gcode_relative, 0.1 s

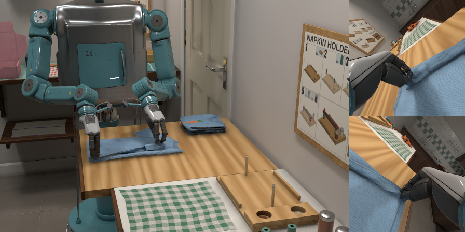R 557 -18 30, 15 2 -99, 98 12 15, 0, tips 14 40 125, 22 50 126, 4 49 125. L 487 208 39, 21 9 -97, -89 -39 -23, 0, tips 14 -47 121, 23 -53 124, 3 -54 124. Base. Camera 2045 106 684, -94 10 -33, 11 99 -1

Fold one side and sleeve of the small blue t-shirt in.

T1 G91 G1 X-1.1 Y-0.5 Z0.3 A-0.3 B1.6 C0.0 S0.0
T2 G91 G1 X-3.9 Y-0.5 Z-0.5 A-0.7 B1.6 C0.0 S0.0
